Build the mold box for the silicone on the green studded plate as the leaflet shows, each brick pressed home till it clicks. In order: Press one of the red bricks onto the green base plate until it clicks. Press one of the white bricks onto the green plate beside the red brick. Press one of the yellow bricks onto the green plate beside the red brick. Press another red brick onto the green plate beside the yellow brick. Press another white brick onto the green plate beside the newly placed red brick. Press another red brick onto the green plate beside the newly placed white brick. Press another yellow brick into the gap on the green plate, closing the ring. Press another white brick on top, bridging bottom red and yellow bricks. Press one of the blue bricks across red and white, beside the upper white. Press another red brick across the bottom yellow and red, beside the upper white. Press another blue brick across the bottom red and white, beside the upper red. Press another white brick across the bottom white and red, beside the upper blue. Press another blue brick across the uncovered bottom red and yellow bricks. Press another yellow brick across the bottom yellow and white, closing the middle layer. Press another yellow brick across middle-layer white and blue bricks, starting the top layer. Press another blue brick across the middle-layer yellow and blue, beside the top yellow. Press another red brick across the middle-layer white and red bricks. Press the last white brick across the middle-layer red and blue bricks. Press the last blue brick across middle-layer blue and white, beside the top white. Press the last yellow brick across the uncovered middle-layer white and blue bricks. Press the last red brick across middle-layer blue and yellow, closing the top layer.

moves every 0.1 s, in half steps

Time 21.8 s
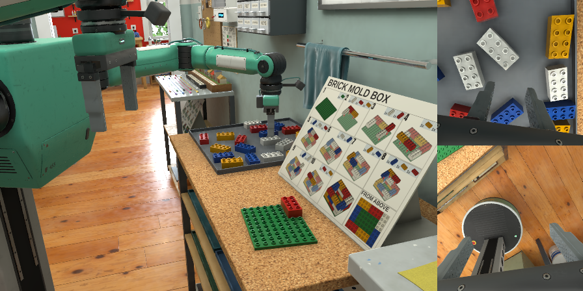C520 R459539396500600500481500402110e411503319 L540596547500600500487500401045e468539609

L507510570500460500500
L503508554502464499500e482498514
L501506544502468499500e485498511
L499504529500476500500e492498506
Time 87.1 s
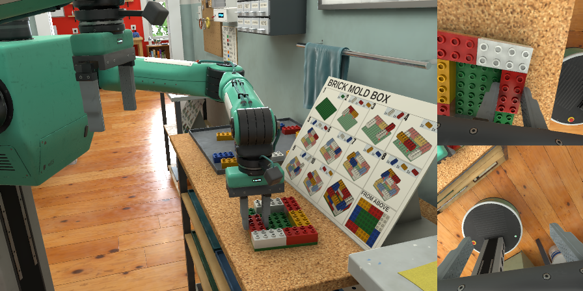C520 R459539396500600500481500402110e411502319 L516608427501600500401501489031e503548519

L499534504
L499522504
L499508504
L499506504
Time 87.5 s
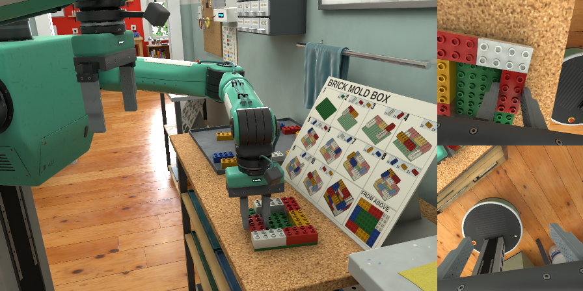C520 R459539396500600500481500402110e411502319 L516608427501600500401501488031e504549519

hold
L497504503
hold
L500498502500500500500
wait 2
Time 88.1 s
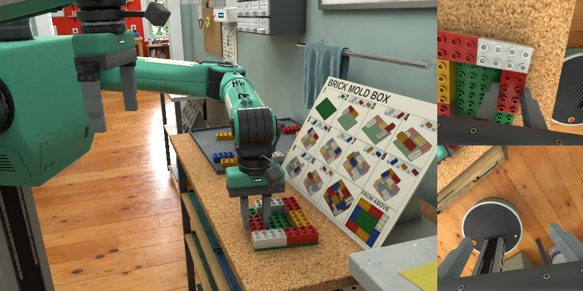C520 R459539396500600500481500402110e411502319 L516608427501600500401501489031e504549519

hold
L497498503500500500514
hold
hold
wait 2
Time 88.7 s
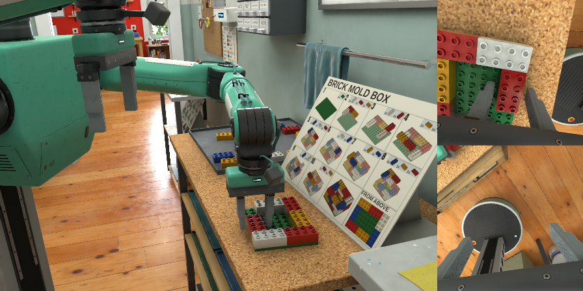C520 R459539396500600500481500402110e411502319 L516608427501600500401501488045e504548519

L498486501
L498472501
L498458508
L498452516500498500500
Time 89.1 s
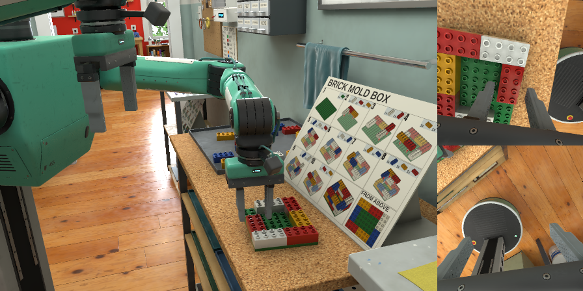C520 R459539396500600500481500402110e411502319 L516602428501600500401501488045e504546520

L498456533500492500500
L496466550500486500500
L494478573500478500500
L494484589500474500500e502490585
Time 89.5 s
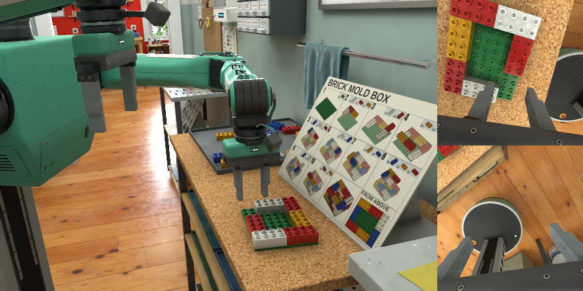C520 R459539396500600500481500402110e411502319 L515595439501600500403501476045e505543530

L493492601500474502500
L493496610500474502500
L493498612501474502500
L491498611502474500500
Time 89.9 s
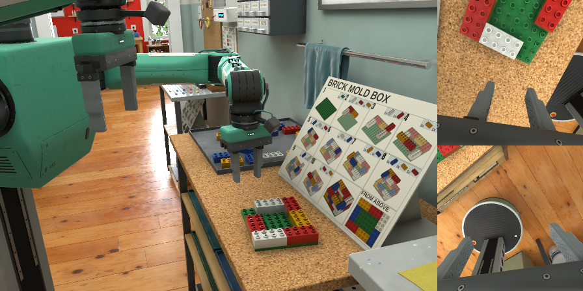C520 R459539396500600500481500402110e411503319 L514595462500600500409500458045e503543551

L491498609502474500500
L493500612500472500500e465498600
L493500612500472500500e458496601
L493498612500474500500e452496601
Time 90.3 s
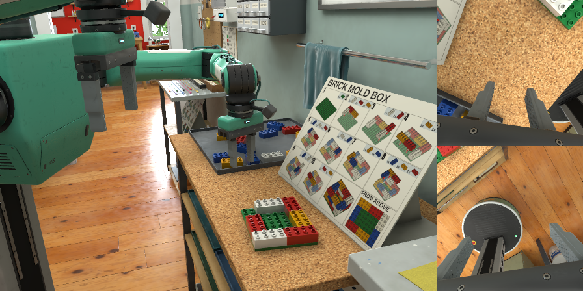C520 R459539396500600500481500402110e411502319 L512595485501600500419501441045e495542574

L493500612501474502500e447500598
L493498610501474502500e441498595
L491498609500474500500e437492587
L491498609500474500500
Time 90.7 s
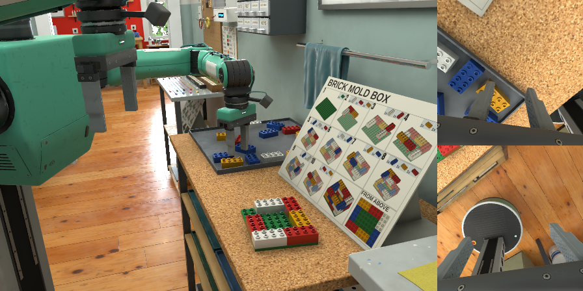C520 R459539396500600500481500402110e411502319 L511595508501600500432500427045e483542594

L493498610502472500500
L493500610502472500500
L494498608500474500500
L493498610500474500500
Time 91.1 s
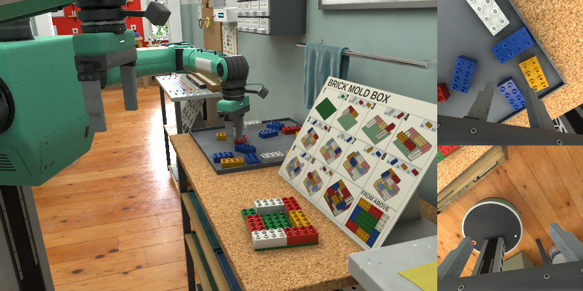C520 R459539396500600500481500402110e411502319 L510595528500600500446500416045e466541610

L491500609502474500500
L492502607502474500500
L494504608500474500500
L494506608500472500500
